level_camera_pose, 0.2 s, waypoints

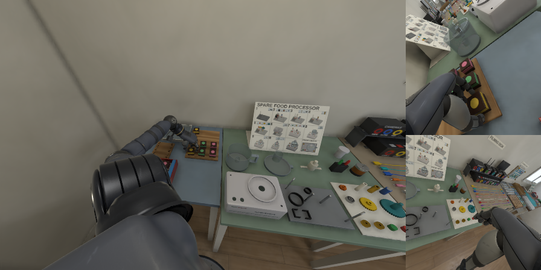R 489 307 78, 0 100 0, 81 0 59, 96, tips 15 -12 123, 21 106 124, 4 106 125, -13 107 122, -28 104 102. L -72 619 565, 0 100 0, -100 0 6, 28, tips 15 -17 125, 15 -77 125, 6 -43 74, -10 -40 66, -22 -39 60. Base. Head 54 41. Camera 659, 0 66 75, 100 0 0
R622577270500600500581500559096t500500500i500500500m500500500r500500500l500500500 L482655391500600500400500506028t500500500i500500500m500500500r500500500l500500500 B500500500 E500500

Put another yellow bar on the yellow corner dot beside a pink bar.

L482655391500600500400500506021t500496500i500504500r500500499
